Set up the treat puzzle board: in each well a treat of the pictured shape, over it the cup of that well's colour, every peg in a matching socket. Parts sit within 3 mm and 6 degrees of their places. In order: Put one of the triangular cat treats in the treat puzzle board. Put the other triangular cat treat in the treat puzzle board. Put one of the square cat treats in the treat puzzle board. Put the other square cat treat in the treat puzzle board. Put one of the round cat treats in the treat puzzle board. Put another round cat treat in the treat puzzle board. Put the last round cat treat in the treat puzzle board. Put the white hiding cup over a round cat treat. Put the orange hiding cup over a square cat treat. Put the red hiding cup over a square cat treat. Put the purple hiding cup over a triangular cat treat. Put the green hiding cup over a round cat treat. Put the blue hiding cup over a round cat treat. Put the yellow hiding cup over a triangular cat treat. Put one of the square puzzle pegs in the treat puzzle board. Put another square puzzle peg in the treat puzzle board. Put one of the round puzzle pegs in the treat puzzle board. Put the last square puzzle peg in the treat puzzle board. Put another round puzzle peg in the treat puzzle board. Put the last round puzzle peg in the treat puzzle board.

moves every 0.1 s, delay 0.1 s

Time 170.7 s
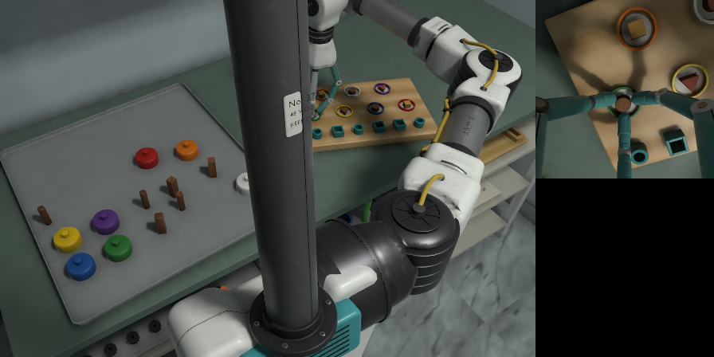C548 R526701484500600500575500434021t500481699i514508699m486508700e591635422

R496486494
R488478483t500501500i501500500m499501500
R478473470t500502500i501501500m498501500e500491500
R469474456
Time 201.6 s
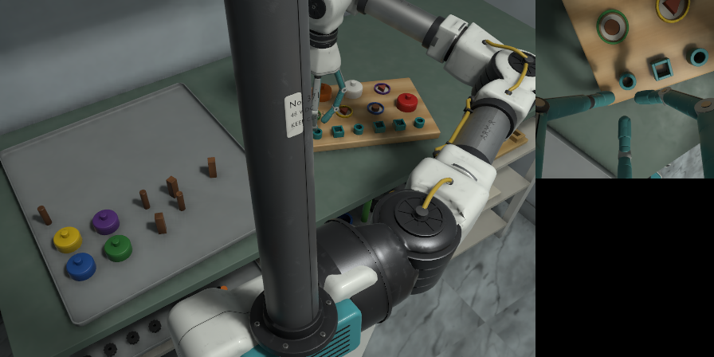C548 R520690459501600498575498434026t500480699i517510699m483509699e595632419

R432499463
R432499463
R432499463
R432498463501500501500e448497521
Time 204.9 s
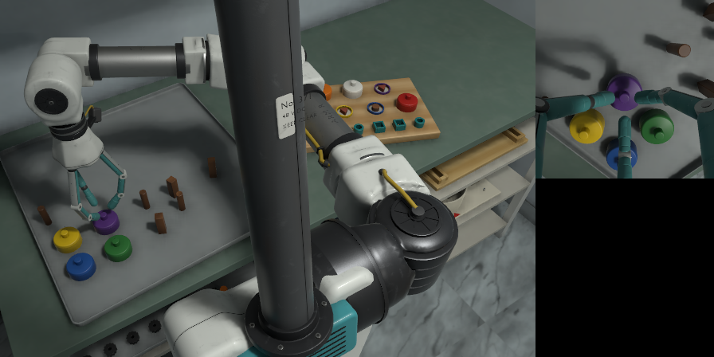C548 R415695406500600500575500434026t500480699i517510699m483509699e501630427

R500514499
R500511498t500502500i498499500m502499500
Rt500504500i496498500m503498500
R500503499t500504500m503498500
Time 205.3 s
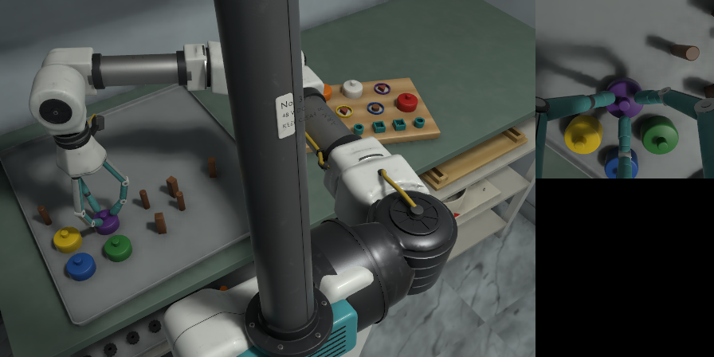C548 R415700406500600499575500434022t500482699i515509699m485509699e502633427

R500501499t500504500i496498500m503498500
Rt500504500i496498500m503498500
Rt500504500i496498500m503498500
Rt500504500i496498500m503498500
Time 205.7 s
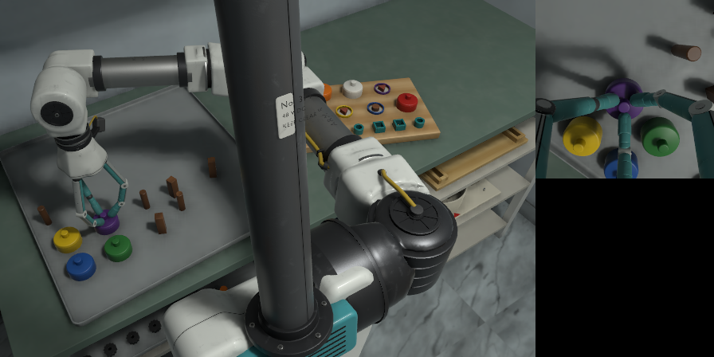C548 R415701406500600500575500434012t500487699i510506699m489506699e502634427

Rt500499500i496498500m504498500
Rt500499500i496497500m500501500
R499498499t500504498i496497498m504498498
R500493499t500509497i491495496m509495496
R501484500t500510497i491495496m511494496
R509470504t500507498i493496497m508495497
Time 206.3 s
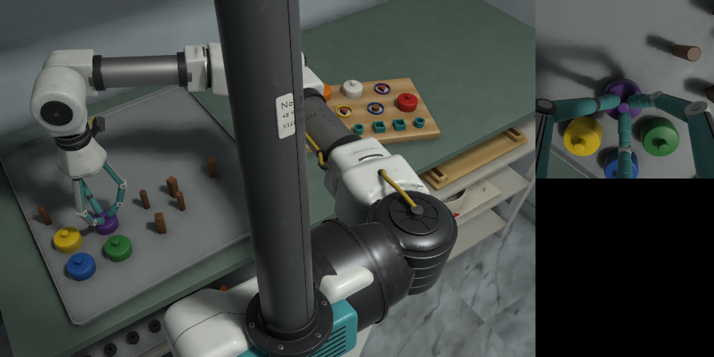C548 R415700406500600499575500434009t500488699i508505699m490506699e502633427

R518459510i493495497
R531456519
R542458527i492495496m508495497
R551465533m509494497
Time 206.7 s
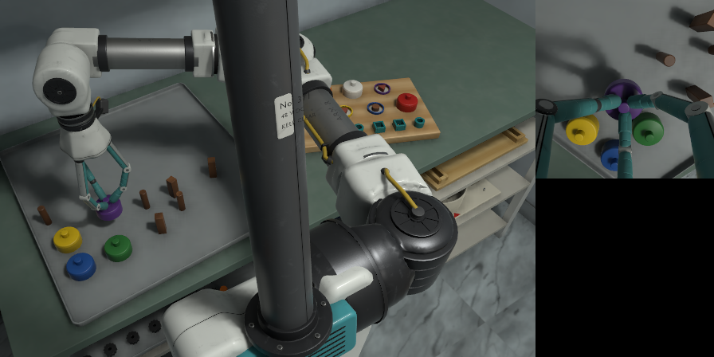C548 R422688410499600500575500434009t500489699i508505699m490506699e510627430

R557474537
R560483538t500507498i491494497
R561491539e563498510
R562495540m510494496
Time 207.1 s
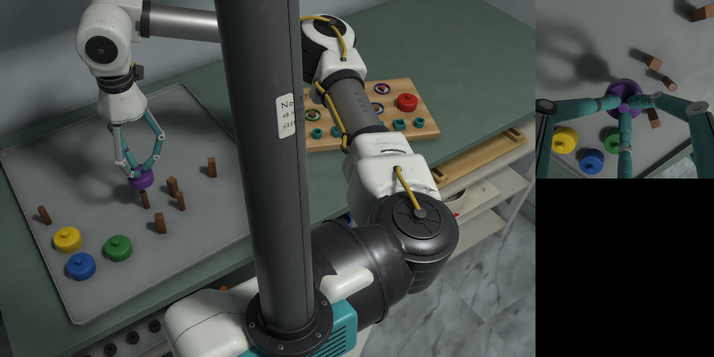C548 R440680422499600500575501434009t500489699i508505699m490506699e529625435

R562497540t500508498i490494496
R562498540
R562498540
R562499540t500508497
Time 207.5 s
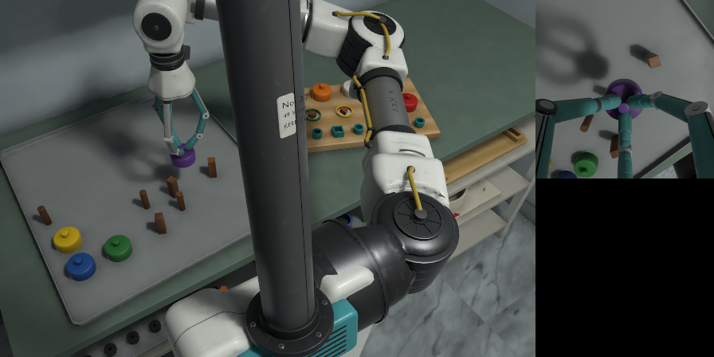C548 R457679434499600500575500434009t500489699i508505699m490506699e545625435

R562499540m511493495
R562499540500500499500i489494495
R562499540t500508497
R562498540
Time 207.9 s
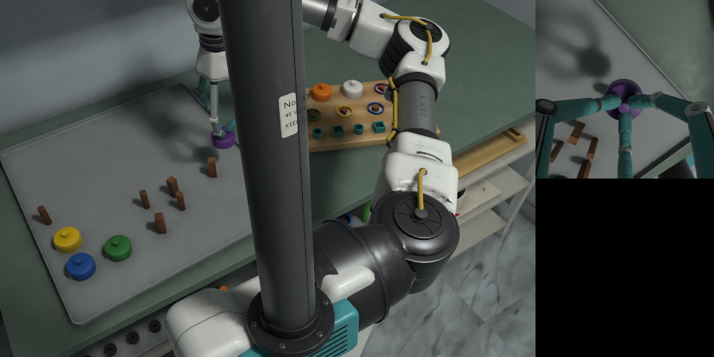C548 R477679447499600499575500434008t500489699i508505699m490506699e563627433

R562498540e544502485
R562499539e541500484
R562499539
R562498539
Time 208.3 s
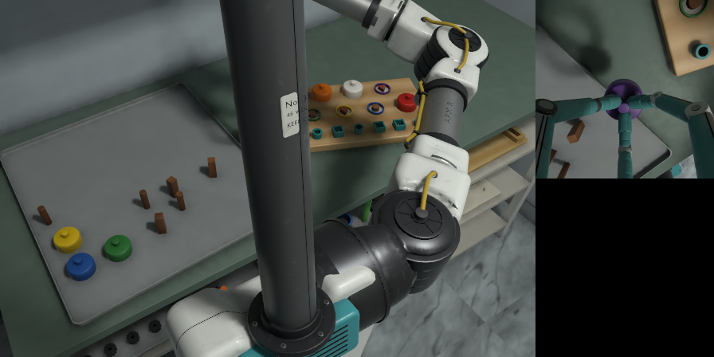C548 R500680462500600499575500434008t500489699i508505699m490506699e581628427

R563498540
R563498540500500500500
R562499540
R562499540
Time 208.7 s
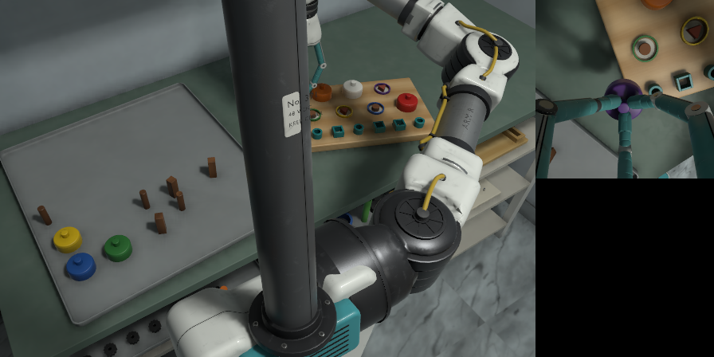C548 R520679475499600499575500434008t500489699i508505699m490506699e590628422

R562499540
R562498540
R562499540
R562501539
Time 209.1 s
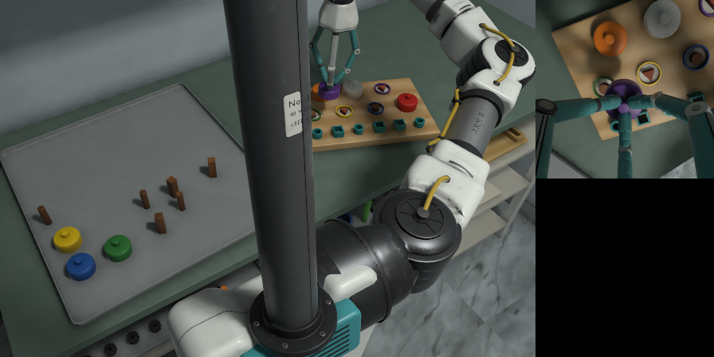C548 R540679488499600498575500434008t500489699i508505699m490506699e594629420

R562504539
R560510538
R557516536
R549522530
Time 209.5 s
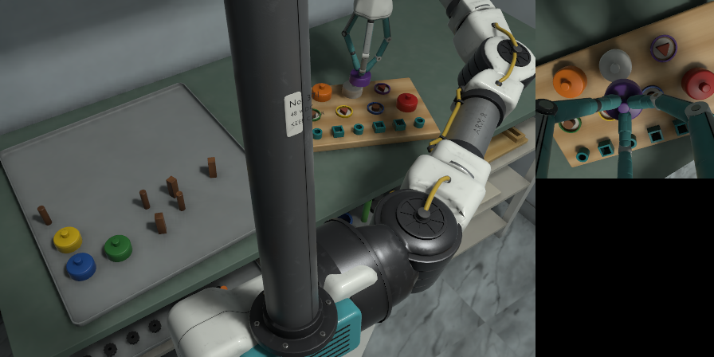C548 R560682501499600498575500434008t500489699i508505699m490506699e592628421

R538525523m512494496
R524524514
R513520507
hold
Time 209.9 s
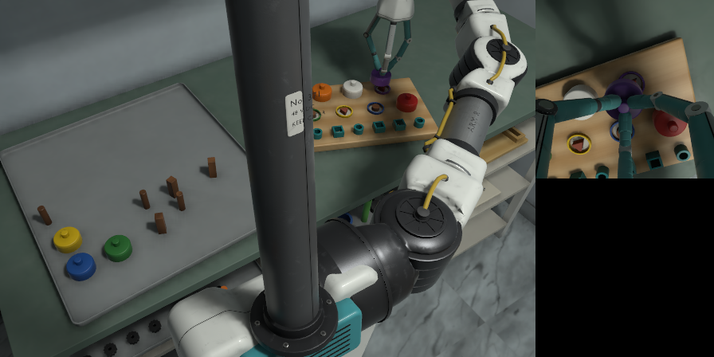C548 R572690509499600498575499434008t500489699i508505699m490506699e590630422

R501505499
hold
hold
hold
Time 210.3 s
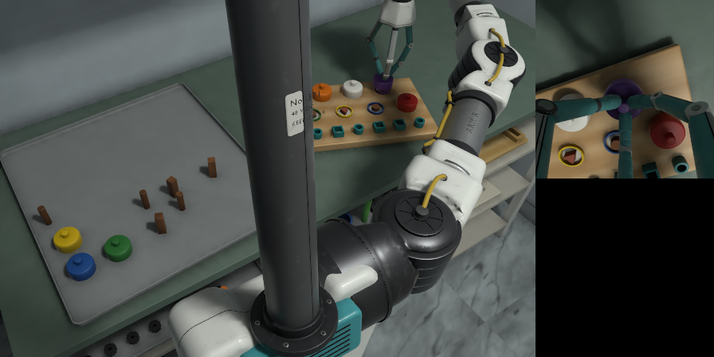C548 R573692510499600499575499434008t500489699i508505699m491506699e590631422

R500498498
hold
hold
hold
R499497497
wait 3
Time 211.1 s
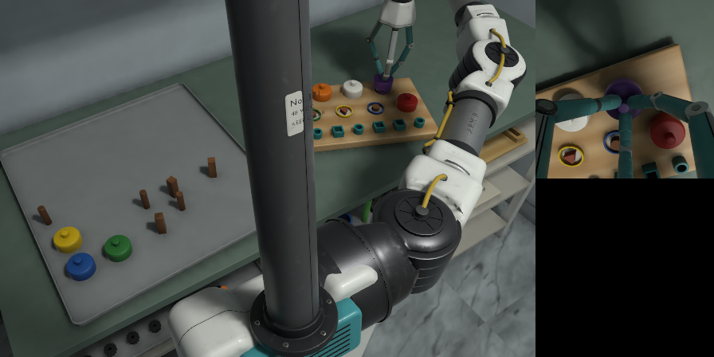C548 R573692509500600499575500434008t500489699i508505699m491506699e591631422

hold
R500499499499500500500
R501499499497500500500
R501501499
R500502498
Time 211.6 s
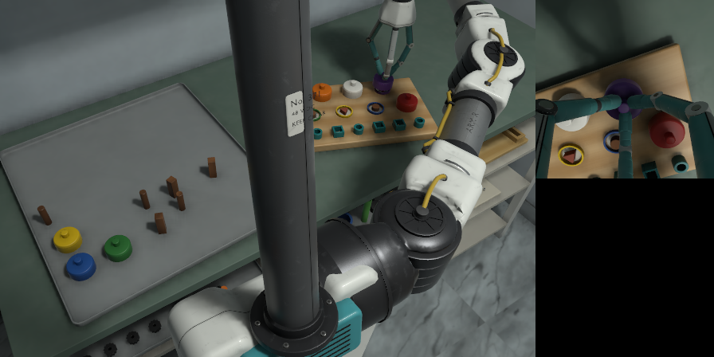C548 R573692510499600497575498434008t500489699i508505699m491506699e589631423

R500504497
R500505497
R500505498
R499505498
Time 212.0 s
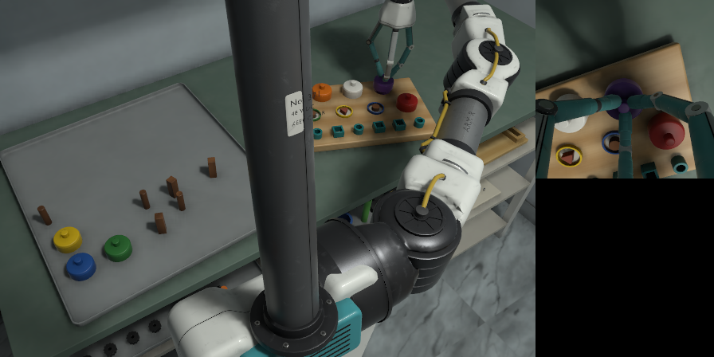C548 R574694509500600496575498434008t500489699i508505699m491506699e588631423

R499504498t500504499i494497498m506496498
R499503498t500501500i500500501m500500501
Rt500499500i501500500m499500500
Rt500498500i501501500m499501500
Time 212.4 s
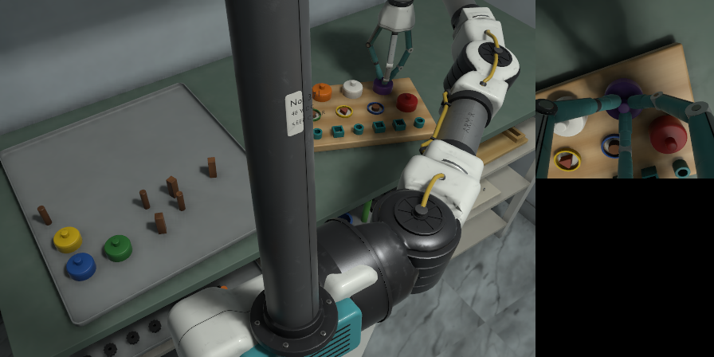C548 R573696509500600496575498434010t500488699i508506699m490507700e589632423

Rt500498499i502501499m499501499
Rt500497500i502501500m498501500
Rt500498500i503501500m498501500
Ri504502500m498501500
Rt500499500m498501500
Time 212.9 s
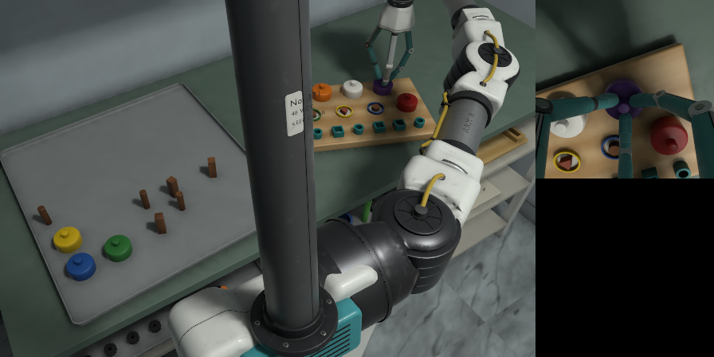C548 R573696509499600496575498434017t500485699i512507699m487508700e589632423

Rt500498501
Rm499500500
hold
Ri501500501
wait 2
R499492497
R495485495t500498500i502501500m498501500
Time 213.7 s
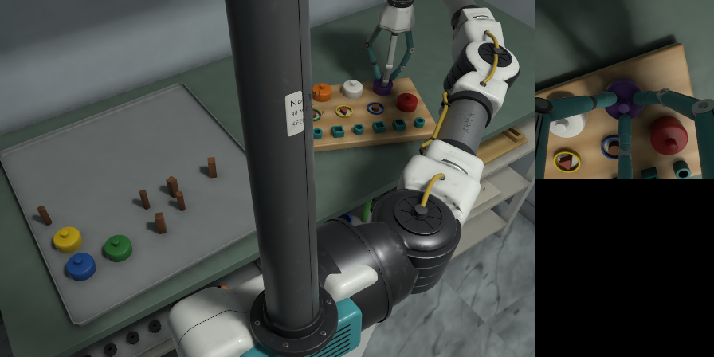C548 R573696509499600496575498434022t500483700i515509700m485509700e589632423

R483481484e506493497
R468482473
R455486461
R447490454
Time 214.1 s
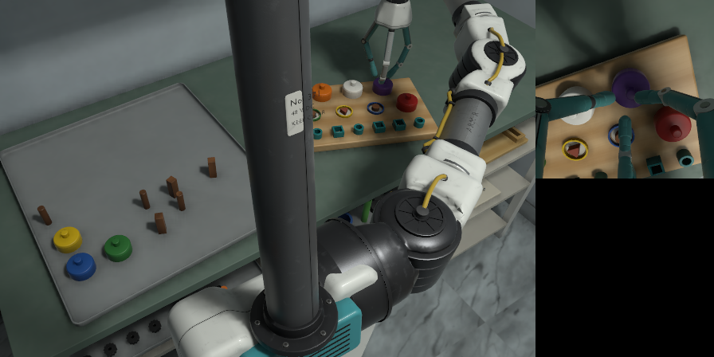C548 R569692506500600496575498434026t500481700i517510700m484510700e591630422

R443494451
R441497450
R440498449
R440499449
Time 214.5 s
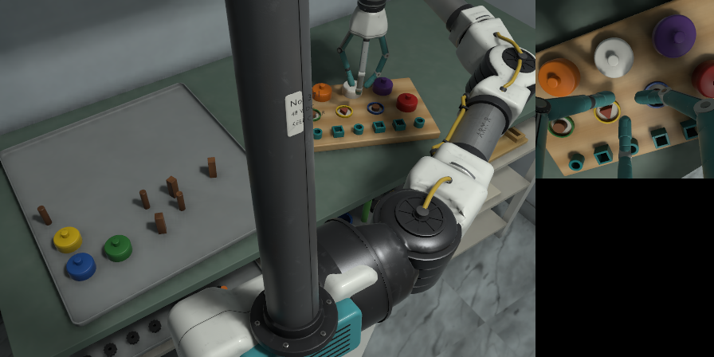C548 R552690492500600497575498434026t500481700i517510700m484510700e597631418

R441499449500500500500
R441498450e493500505
R441498450
R440498450
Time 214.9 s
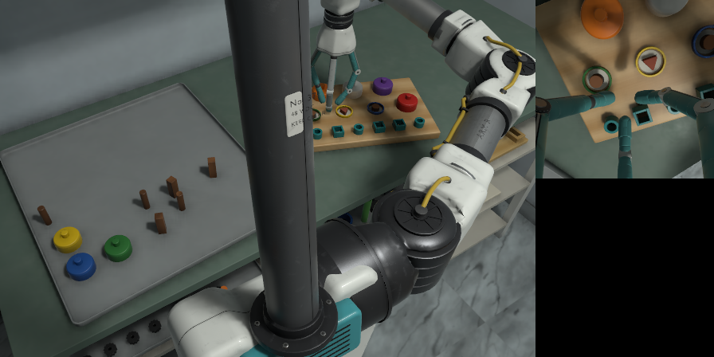C548 R530690475501600498575498434026t500481700i517510700m484510700e596632419

R440499450
R441499450
R441499450500500501500
R441499450e470499516
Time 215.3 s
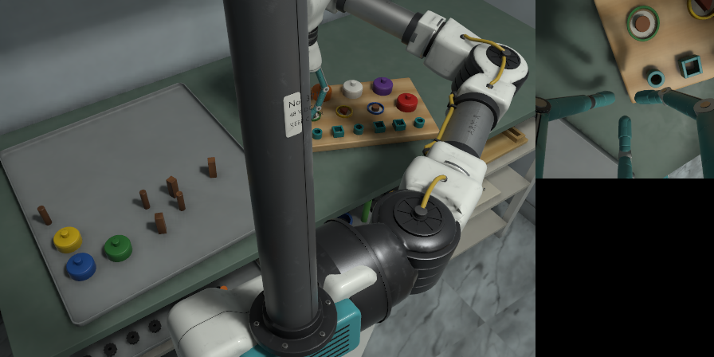C548 R513690461500600498575498434026t500481700i517510700m484510700e591632422

R441499450
R441498450500500500500
R441498450
R441498450
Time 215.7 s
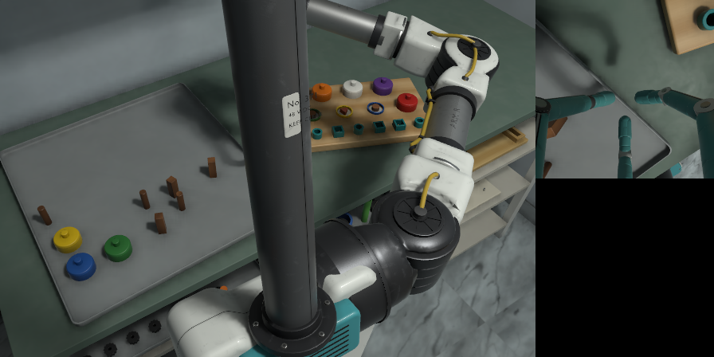C548 R492690444500600498575499434026t500481700i517510700m484510700e576631429

R441499450
R441499450e445497513
R441499450501500501500
R441499450
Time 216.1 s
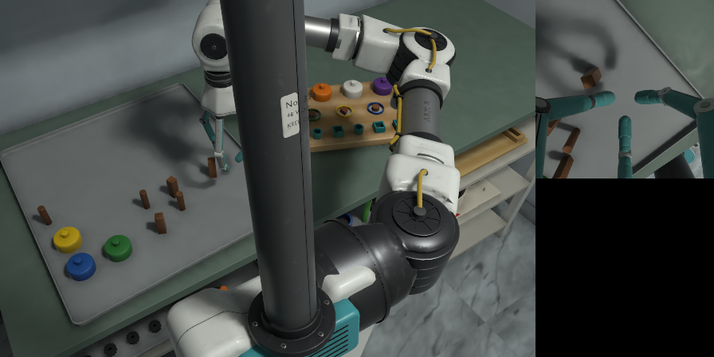C548 R473690429500600498575498434026t500481700i517510700m484510700e557630434

R441499449
R441499450
R441499450500500500500
R441499450
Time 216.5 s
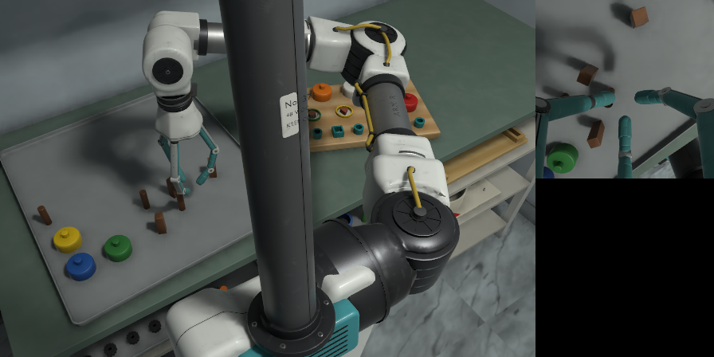C548 R456690415500600499575499434026t500481700i517510700m484510700e541630436

R441501450
R443502451
R449503456501500501500
R456504462
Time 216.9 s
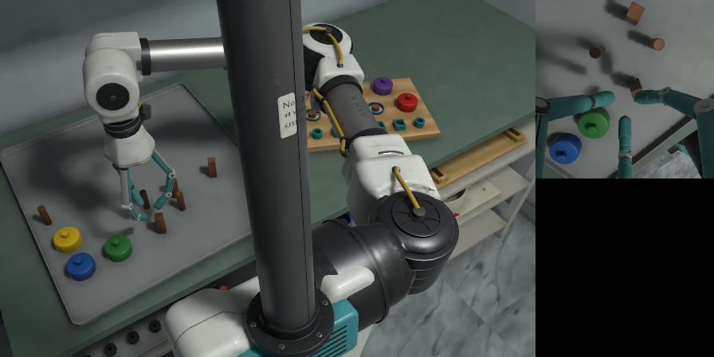C548 R435690398501600499575499434026t500481700i517510700m484510700e513629432

R469506473
R481508483
R491506491
hold
